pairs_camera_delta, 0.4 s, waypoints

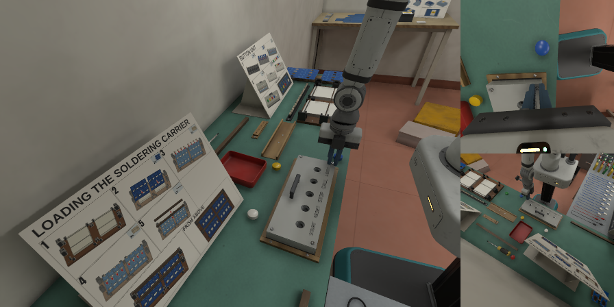R 327 23 789, 6 79 62, 92 20 -34, 8. Base. Camera 1370, -6 -79 -61

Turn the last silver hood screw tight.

position x=+1 y=+1 z=-2 rotation rx=+2.9 ry=+40.6 rz=+31.4 grip=-8
